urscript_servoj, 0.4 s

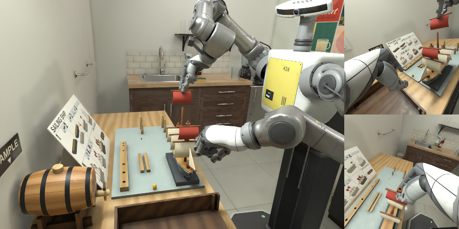R joints 128 23 -102 85 -77 102 -9, 552 32 350, 38 0 -93, 3 -100 1, 9, tips 16 32 134, 17 67 135, 7 48 68, -12 47 60. L joints 3 66 3 134 75 -52 24, 531 310 218, 14 -45 -88, -88 35 -32, 18, tips 15 -27 135, 17 -75 136, 7 -47 80, -11 -43 71. Torso joints 753. Base. Camera 721 843 536, -15 -93 -34, -99 15 2
servoj([2.2276, 0.3969, -1.7870, 1.4859, -1.3366, 1.7722, -0.1576]) # right
rq_move(233) # right
set_thumb([0.016, 0.032, 0.134]) # right
set_index([0.017, 0.067, 0.135]) # right
set_middle([0.007, 0.048, 0.068]) # right
set_ring([-0.012, 0.047, 0.060]) # right
servoj([0.0537, 1.1464, 0.0589, 2.3393, 1.3148, -0.9060, 0.4214]) # left
rq_move(211) # left
set_thumb([0.015, -0.027, 0.135]) # left
set_index([0.017, -0.075, 0.136]) # left
set_middle([0.007, -0.047, 0.080]) # left
set_ring([-0.011, -0.043, 0.071]) # left
set_torso([0.753])
set_base([0.000, 0.000, 0.0000])

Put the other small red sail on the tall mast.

servoj([2.2005, 0.2923, -1.8091, 1.4288, -1.3372, 1.7335, -0.1069]) # right
rq_move(255) # right
set_thumb([0.015, 0.041, 0.132]) # right
set_index([0.018, 0.059, 0.133]) # right
servoj([0.0560, 1.1455, 0.0566, 2.3401, 1.3125, -0.9066, 0.4241]) # left
